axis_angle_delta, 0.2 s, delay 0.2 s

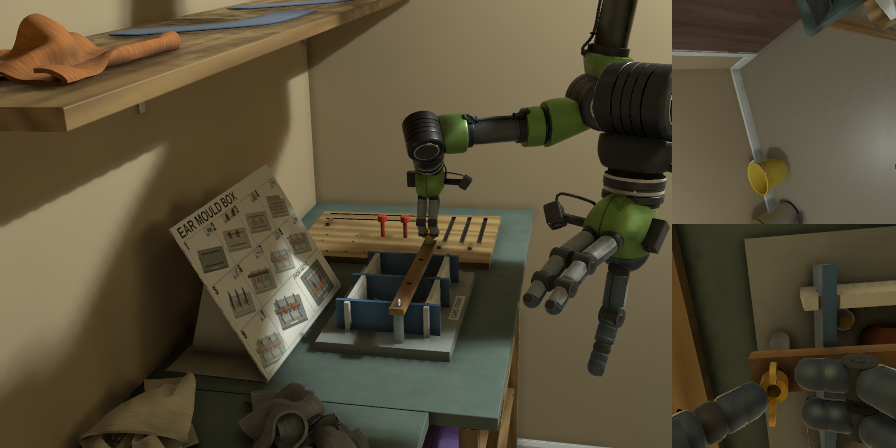R 422 -375 114, -2 -2 -100, 56 83 -3, 15, tips 0 -17 129, 12 14 130, -12 16 130. L 683 497 325, 66 30 -69, -63 -29 -72, 126, tips 0 75 145, 12 -74 147, -12 -74 147. Base. Camera 1128 1125 690, -30 -90 -31, -94 33 -5

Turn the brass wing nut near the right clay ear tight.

right position: 2.2 2.9 0.0; rotation: -0.13 0.04 0.99 20.2; gripper: 4.4; thumb: 0.0 -1.4 0.0; index: 0.0 1.6 0.0; middle: 0.0 1.4 0.0
left position: 0.1 0.0 -0.1; rotation: -0.74 0.67 -0.11 0.1
base: 0.0 0.0 0.0
